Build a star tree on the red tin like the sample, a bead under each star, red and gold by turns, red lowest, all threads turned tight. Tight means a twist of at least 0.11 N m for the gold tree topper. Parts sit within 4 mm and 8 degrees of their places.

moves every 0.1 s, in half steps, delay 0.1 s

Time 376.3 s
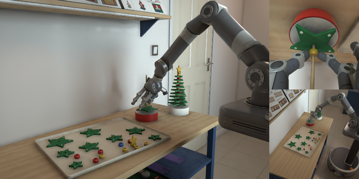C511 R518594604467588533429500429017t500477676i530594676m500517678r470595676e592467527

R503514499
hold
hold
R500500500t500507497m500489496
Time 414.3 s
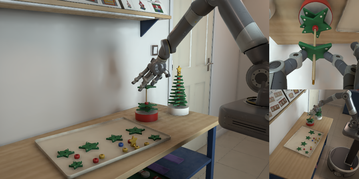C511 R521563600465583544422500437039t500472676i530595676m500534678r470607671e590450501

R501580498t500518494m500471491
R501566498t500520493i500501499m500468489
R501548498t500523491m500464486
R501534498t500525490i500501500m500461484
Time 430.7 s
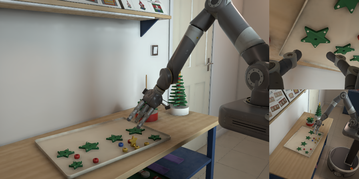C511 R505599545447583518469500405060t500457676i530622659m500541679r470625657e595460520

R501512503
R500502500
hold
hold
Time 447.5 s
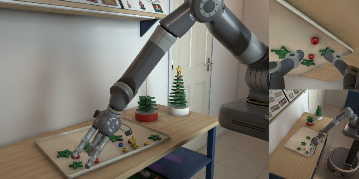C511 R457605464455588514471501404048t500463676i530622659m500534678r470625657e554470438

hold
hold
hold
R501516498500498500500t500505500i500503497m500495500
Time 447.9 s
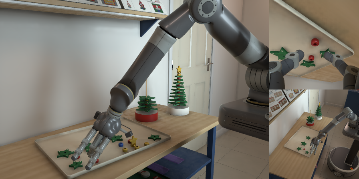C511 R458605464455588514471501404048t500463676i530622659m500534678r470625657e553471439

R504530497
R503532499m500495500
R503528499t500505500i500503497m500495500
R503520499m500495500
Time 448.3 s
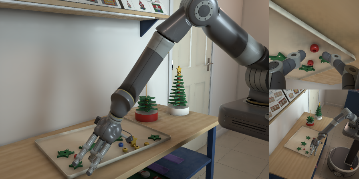C511 R458611464455588514472501404038t500468676i530621660m500529678r470625657e550473440

R500514500t500504500m500495500
R500508500t500504500m500495500
Rt500504500m500495500
Rt500504500m500495500
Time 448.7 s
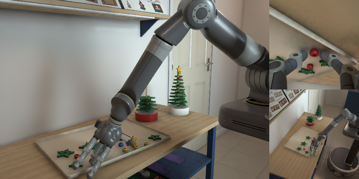C511 R458614464455588514472501404027t500472676i530621661m500523678r470625657e549475441

R501502498t500504500m500495500
Rt500504500m500495500
Rt500505500m500495500
Rt500502500m500497499
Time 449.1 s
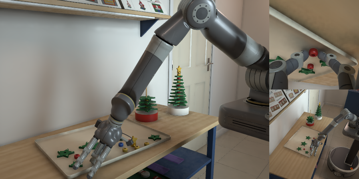C511 R458614464455588514472501404020t500475676i530621661m500518679r470625657e549475440

Rt500505498i500502498m500492496r500497502
Rt500509496i500497502m500487494r500493506
Rt500510496i500494505m500487494r500493506
R499498497i500493505m500487495r500492506
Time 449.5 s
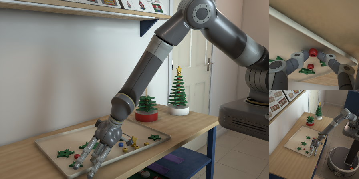C511 R458614464455588514472501404017t500475676i530616664m500516677r470620661e549475440

R501482498i500495503r500492506
R501462503t500508498i500496503m500490497r500492506
R507442519t500505499i500493504m500494499r500492505
R515430538t500504499i500495503m500495499r500492505
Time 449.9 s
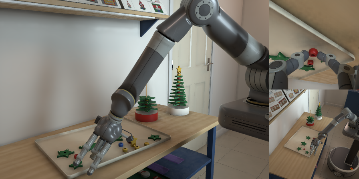C511 R459609464455588514472501404017t500476676i530610669m500516678r470611668e551473440

R523426558498504499500t500505499i500499500m500494498r500495503
R529430569498506499500t500506498i500498501m500492497r500494503e540450532
R531436579500506500500t500507498i500496502m500490496r500495503e540456532
R534440583501508498500i500494503m500489496r500495503e538460536
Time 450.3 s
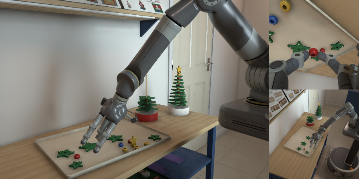C511 R464593477455588514469500405018t500476676i530605671m500517678r470603673e559461447

R535444585501508498500t500508497i500495503m500488495r500495502e537464538
R535446585500510500500t500509497i500495502m500486495r500497501e536468535
R535448588500510500500t500508497i500496502m500489496r500497501e536472531
R537450589501510498500t500507498i500497501m500490497r500497501e533476529
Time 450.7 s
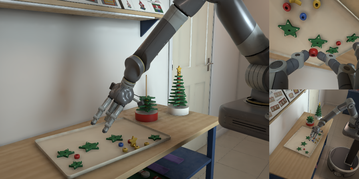C511 R472580496456588517463500407017t500476676i530598675m500516678r470597675e568453456

R537452589501512498500t500508498i500497501m500489496e531478528
R535452588500512500500t500509497m500487495e530482525
R535452588500512500500t500506498m500491497
R535452588500512500500t500503499i500502499m500494498r500502499
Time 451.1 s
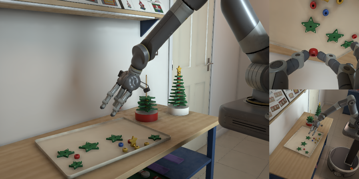C511 R480569516458588521456500410017t500476676i530594676m500517678r470595676e576447462

R535452588501512498500i500505498r500504498
R536452591501514498500i500506497r500506498
R535452588500514500500t500505498r500505498
R537452589500512500500t500504499i500502499r500502499
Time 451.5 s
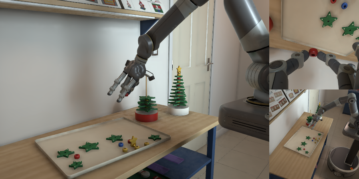C511 R488559535460588525447500415018t500476676i530599674m500517678r470600674e582445467

R535454588500512500500i500501499r500501499
R535454588500512500500i500501499e506498516
R535454590500512500500i500502499
R536456591500512500500
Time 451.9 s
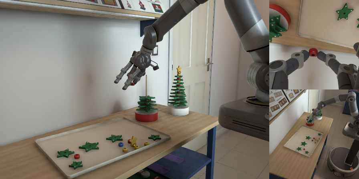C511 R497548555462588528440500420018t500475676i530601673m500517678r470601673e585443472

R538458591501510498500
R536458591503510499500
R536462591502510501500
R539466594500508500500
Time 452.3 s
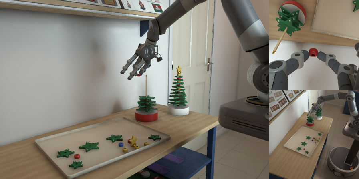C511 R505539575465588532434500425018t500475676i530603672m500517678r470601673e585444478

R539476594500508500500e484516539
R536486591e481520540
R530496576502504501500t500505498r500501500
R527504564502504501500
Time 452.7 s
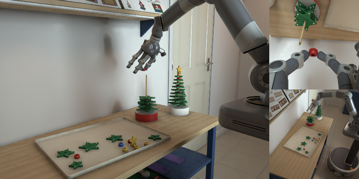C511 R513534595467588533430500428018t500475676i530603672m500517678r470602673e582448487

R520512543
R511516523t500504499m500494498
R505512509
hold
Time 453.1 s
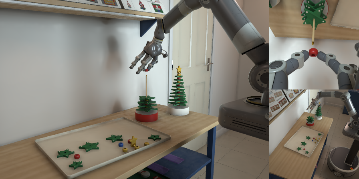C511 R517537603467588533429500429018t500476676i530603672m500517678r470603673e581451494

hold
hold
R500512500
R500524500
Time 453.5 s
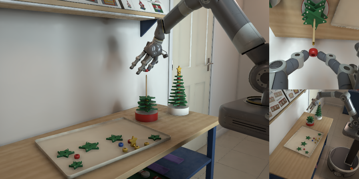C511 R517537604467588534429500429018t500476676i530603672m500517678r470603673e581451494

R500524500
R499516497
R501514498
R500516500
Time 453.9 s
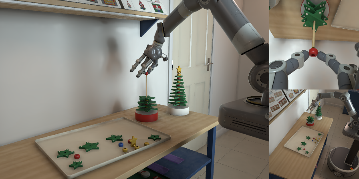C511 R517542603467588534429500429018t500476676i530603672m500517678r470603673e580451495

R500516500
R500518500
R502530501
R502548501
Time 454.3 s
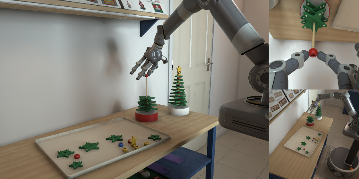C511 R517546603467588534429500429018t500476676i530603672m500517678r470603673e580452495

R500564500
R500574500500500500500e480520519
R500582500t500506498i500497502m500492497r500498501
R500580500t500507498i500495503m500491497r500496502
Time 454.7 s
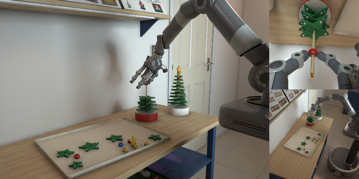C511 R517561604467588533429500429018t500476676i530602672m500517678r470603673e577455499

R503568499t500508497i500494503m500489496r500496502
R503556499t500509497m500488495r500496502
R501540498t500509497i500497501m500486495r500496501
R501528498r500497501
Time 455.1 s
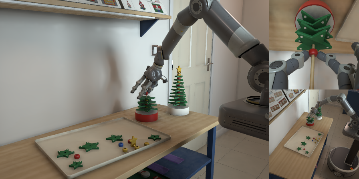C511 R517575604467588533429500429017t500476675i530597675m500517678r470598675e574460505

Rt500508498m500489496r500498501
R501504498t500509497i500499500m500487495
Rt500508498m500489496
Rt500507498m500490496r500499500
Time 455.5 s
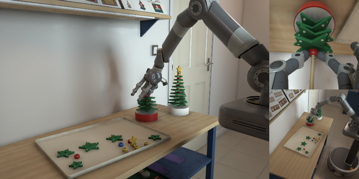C511 R517578604467588534429500429017t500476676i530594676m500517678r470595676e574461506

Rt500505498m500492497
R500500500t500502499m500497499
R500502500t500499500m500501500r500501500
Rt500498500m500502500
